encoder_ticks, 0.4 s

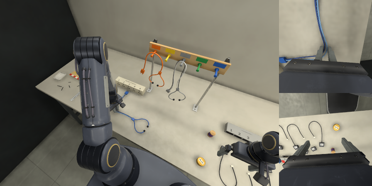R joints 8 5 -1 130 -28 45 11, 308 -280 186, 0 0 -100, 0 100 0, 110. L joints 13 41 -27 115 2 16 40, 350 386 12, 0 0 -100, -96 26 0, 16. Torso joints 563. Base. Camera 38 35 770, 54 29 -79, 46 -89 0
2143,2105,2034,3527,1726,2563,2169,110,2201,2517,1744,3352,2070,2232,2507,16,563,0,0,2048

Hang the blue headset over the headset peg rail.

2143,2105,2034,3527,1726,2563,2169,110,2203,2517,1745,3352,2070,2232,2507,6,563,0,0,2048
